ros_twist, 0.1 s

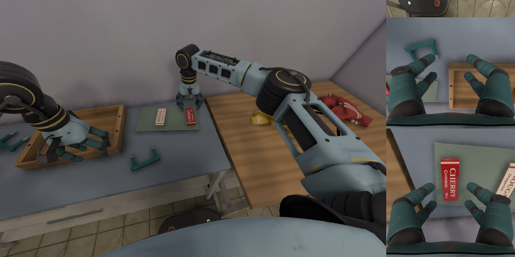R 581 -95 88, 0 0 -100, 10 100 0, 54, tips 18 -35 131, 19 35 131, -19 35 131, -19 -35 131. L 368 242 161, 0 0 -100, 0 100 0, 52, tips 19 34 131, 19 -34 131, -19 -34 131, -19 34 131. Base. Camera 127 -15 509, 60 -13 -79, -21 -98 0

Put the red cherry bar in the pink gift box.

right_twist: {linear: {x: -0.001, y: -0.001, z: -0.105}, angular: {x: 0.00, y: 0.00, z: 0.00}}
right_gripper: {position: 0.054}
right_thumb: {thumb_x: 0.000, thumb_y: 0.000, thumb_z: 0.000}
right_index: {index_x: 0.000, index_y: 0.000, index_z: 0.000}
right_middle: {middle_x: 0.000, middle_y: 0.000, middle_z: 0.000}
right_ring: {ring_x: 0.000, ring_y: 0.000, ring_z: 0.000}
left_twist: {linear: {x: 0.000, y: 0.000, z: 0.000}, angular: {x: 0.00, y: 0.00, z: 0.00}}
left_gripper: {position: 0.052}
left_thumb: {thumb_x: 0.000, thumb_y: 0.000, thumb_z: 0.000}
left_index: {index_x: 0.000, index_y: 0.000, index_z: 0.000}
left_middle: {middle_x: 0.000, middle_y: 0.000, middle_z: 0.000}
left_ring: {ring_x: 0.000, ring_y: 0.000, ring_z: 0.000}
cmd_vel: {linear: {x: 0.000, y: 0.000}, angular: {z: 0.00}}
